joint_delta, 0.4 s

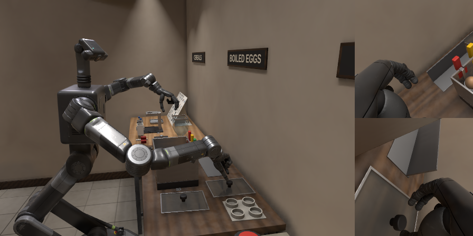R joints 57 34 -46 63 77 -55 -75, 655 -240 818, 44 -12 -89, 25 97 -1, 43, tips 15 18 125, 24 76 126, 6 76 125, -10 40 66, -21 39 59. L joints 106 71 -88 127 75 -59 49, 448 211 1052, 11 -20 -97, -95 26 -16, 60, tips 15 -9 124, 24 -85 125, 7 -84 125, -10 -40 66, -21 -39 60. Torso joints 269. Base. Camera 289 -1274 1368, 13 96 -24, 99 -14 -2

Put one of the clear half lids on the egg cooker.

R503463509409523516424499t500500500i500501500m500501500r500500500l500500500 Lt500500500i500500500m500499500r500499500l500500500 B500500500
